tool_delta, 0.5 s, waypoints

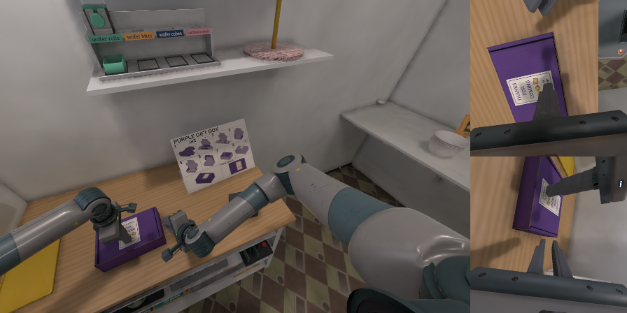R -270 691 366, -66 55 51, -28 -81 52, 16. L -413 721 312, -2 100 2, 41 3 -91, 0. Base. Camera 819, 0 68 74, 100 0 0

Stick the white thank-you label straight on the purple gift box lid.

R500500499500499500500 L500500497500501501500 B500500500
